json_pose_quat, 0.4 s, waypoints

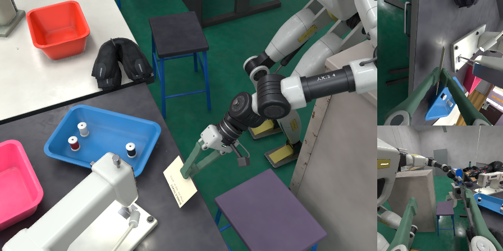R 536 -156 337, -18 98 -7, 98 18 9, 124. L 720 506 82, 69 1 -72, 72 2 69, 0. Camera 932 1088 1023, -23 -60 -77, -92 38 -2
{"right": {"position": [0.536, -0.156, 0.337], "rotation": [0.502, -0.443, -0.582, -0.461], "gripper": 0.124}, "left": {"position": [0.720, 0.506, 0.082], "rotation": [0.264, 0.648, 0.663, 0.264], "gripper": 0.000}}

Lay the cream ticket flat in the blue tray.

{"right": {"position": [0.536, -0.157, 0.336]}, "left": {"position": [0.801, 0.402, 0.179], "rotation": [0.191, 0.506, 0.790, 0.290]}}
